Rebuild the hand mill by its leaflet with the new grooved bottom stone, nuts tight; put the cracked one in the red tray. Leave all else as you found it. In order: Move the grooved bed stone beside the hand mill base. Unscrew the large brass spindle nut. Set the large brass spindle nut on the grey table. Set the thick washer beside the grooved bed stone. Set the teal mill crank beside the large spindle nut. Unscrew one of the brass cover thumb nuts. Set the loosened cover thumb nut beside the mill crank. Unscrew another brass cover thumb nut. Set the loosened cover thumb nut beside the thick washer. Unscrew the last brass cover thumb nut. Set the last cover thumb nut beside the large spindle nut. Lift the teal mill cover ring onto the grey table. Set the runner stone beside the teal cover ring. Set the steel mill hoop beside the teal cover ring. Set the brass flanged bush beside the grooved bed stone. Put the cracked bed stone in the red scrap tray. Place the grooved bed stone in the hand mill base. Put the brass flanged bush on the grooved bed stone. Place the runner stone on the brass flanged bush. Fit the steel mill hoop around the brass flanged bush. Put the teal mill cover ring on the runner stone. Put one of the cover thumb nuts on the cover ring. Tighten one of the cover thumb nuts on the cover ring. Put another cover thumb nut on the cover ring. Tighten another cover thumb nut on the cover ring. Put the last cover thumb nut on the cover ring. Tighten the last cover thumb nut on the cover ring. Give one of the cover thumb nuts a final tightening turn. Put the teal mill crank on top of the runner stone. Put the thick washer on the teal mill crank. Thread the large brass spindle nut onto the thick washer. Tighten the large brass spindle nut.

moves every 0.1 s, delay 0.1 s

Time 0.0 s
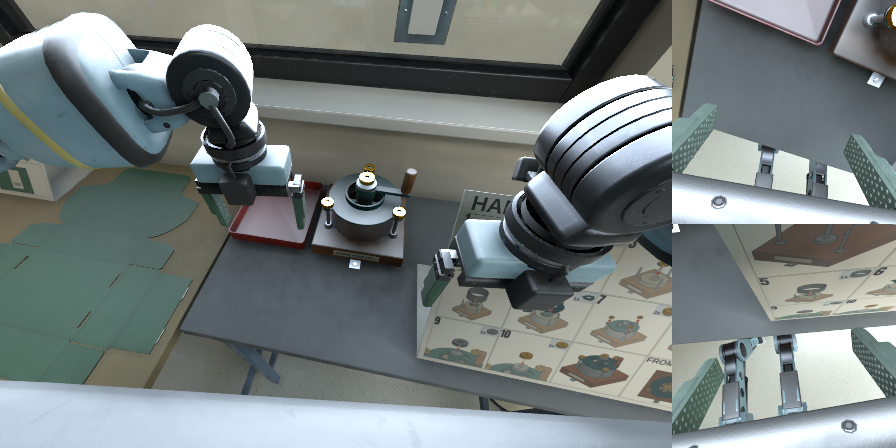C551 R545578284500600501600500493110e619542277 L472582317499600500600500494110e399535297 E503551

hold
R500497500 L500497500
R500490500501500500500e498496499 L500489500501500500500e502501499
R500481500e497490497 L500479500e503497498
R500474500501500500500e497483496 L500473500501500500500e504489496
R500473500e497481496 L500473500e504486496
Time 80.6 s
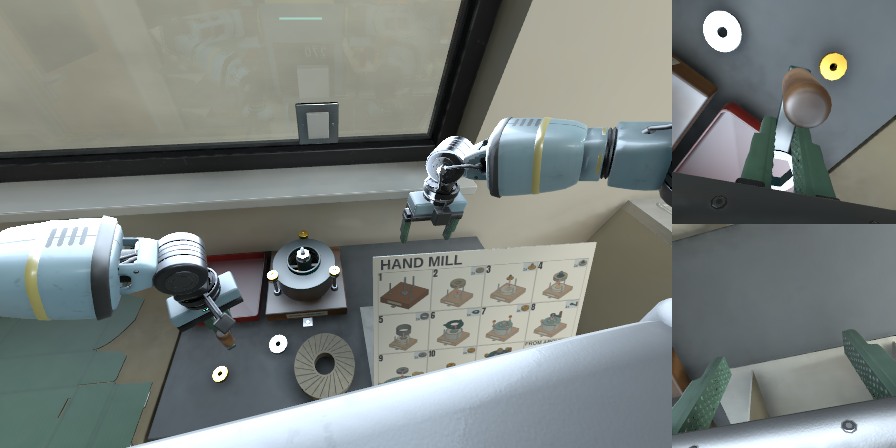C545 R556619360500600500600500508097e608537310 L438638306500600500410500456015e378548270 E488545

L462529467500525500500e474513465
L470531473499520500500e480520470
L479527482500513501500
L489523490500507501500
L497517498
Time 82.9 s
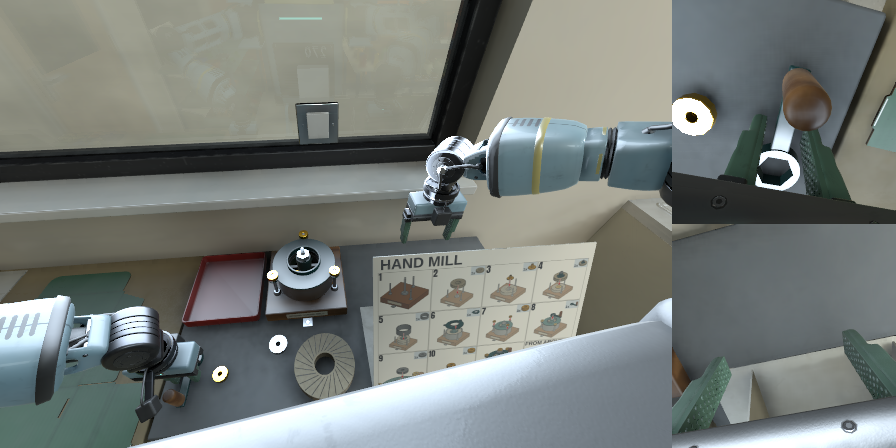C545 R556619360500600500600500508097e608537310 L422657292499600501400499492031e370557258 E488545

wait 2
L500492500
L502483503500499500500
L512474514500497500500
L523470525500494500503
L531468534500492500500
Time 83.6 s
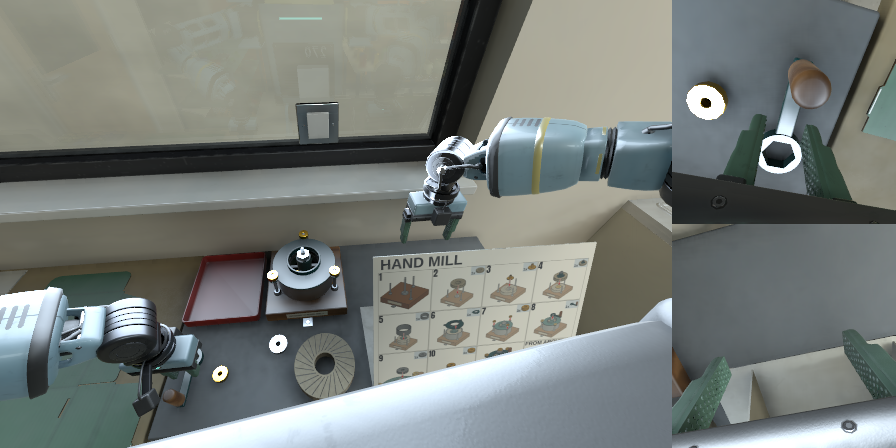C545 R556619360500600500600500508097e608537310 L425649296499600501401499488031e372553262 E488545

L534471538500491499500
L536473540500490499500e529489535
L537474541500490500500
L537476541499490500500
L537476542500490500503
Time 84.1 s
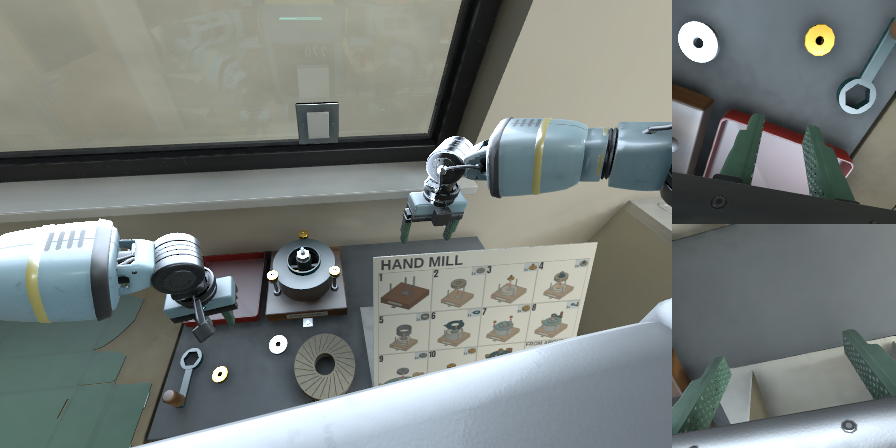C545 R556619359500600500600500508097e608536310 L444634316499600500404500471034e388547279 E488545

L537479541500490500500
L536483540500490500503
L530490533500492500500e536499519
L522497524501495500500e527500513
L511500512501497500500e514500506
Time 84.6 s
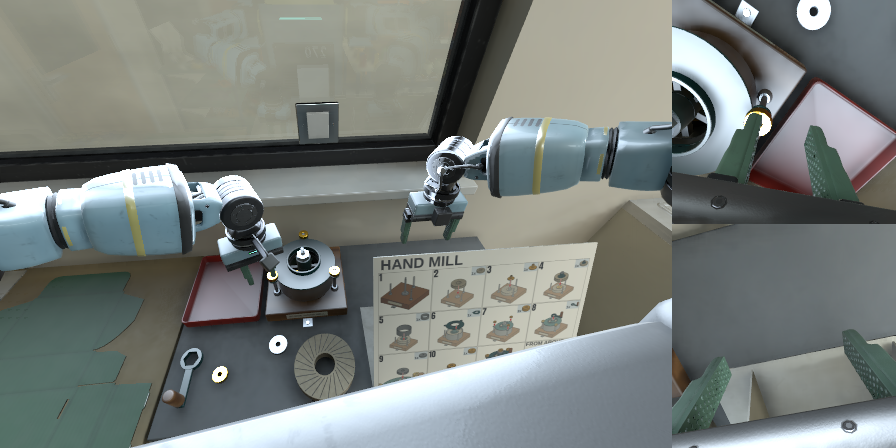C545 R556619359500600500600500508097e608537310 L462625336499600499410499456038e407547291 E488545

L503501503
hold
hold
hold
hold
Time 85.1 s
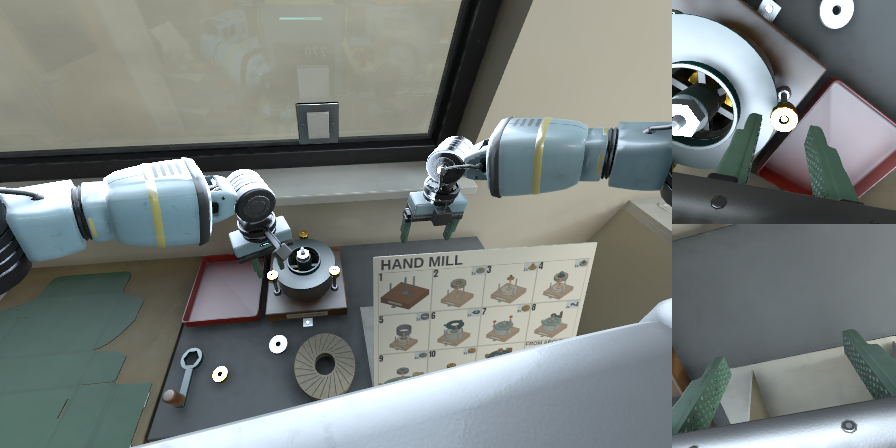C545 R556619359500600500600500508097e608537310 L464625338499600500411499454038e408547291 E488545

L500508500
L500515499500500499500
L501517499
L500512500
L500507500
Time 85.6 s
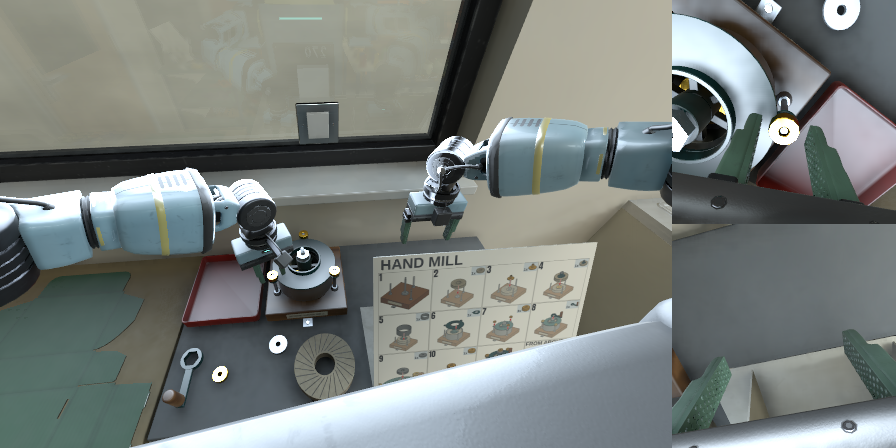C545 R556619359500600500600500508097e608537310 L464631338500600500411500454038e409551291 E488545

L500502500
hold
hold
L500500500500500500475
hold
hold
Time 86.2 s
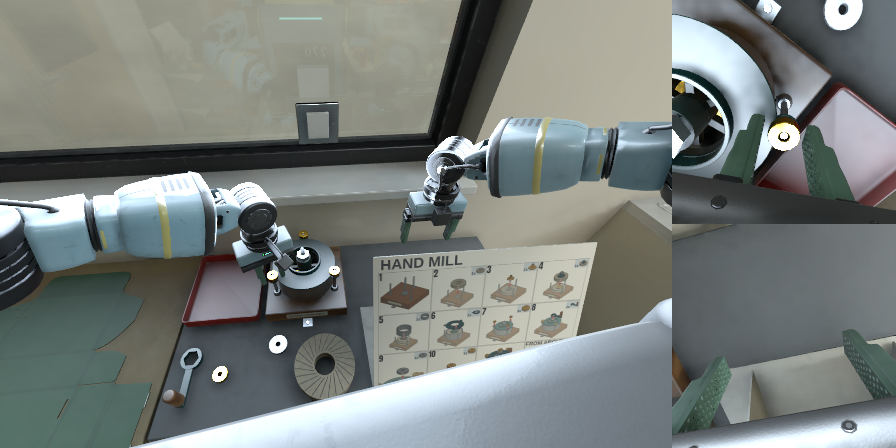C545 R556619359500600500600500508097e608537310 L464632338500600500411500454023e409551291 E488545

hold
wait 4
L500500500500477500500
L500500500500454500500e501498500
L500500500500445500500
L500500500500445500500
